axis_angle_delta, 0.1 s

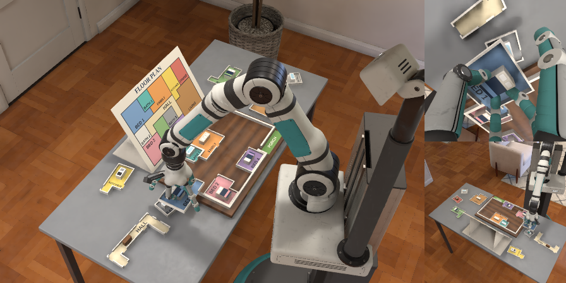R 499 -45 97, -2 0 -100, -33 -94 1, 34, tips 0 -24 146, 90 -29 145, 15 21 146, -14 21 146, -94 -31 143. Base. Camera 214 949 1505, 11 -66 -75, -99 -17 0

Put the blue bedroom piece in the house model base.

position: 0.7 -6.2 0.0; rotation: -0.72 -0.03 -0.69 0.7; gripper: 1.9; thumb: 0.0 1.0 -0.5; index: 0.0 0.0 0.0; middle: -0.2 -0.7 -0.3; ring: 0.3 -0.8 -0.3; little: 0.1 0.1 0.1
base: 0.0 0.0 0.0
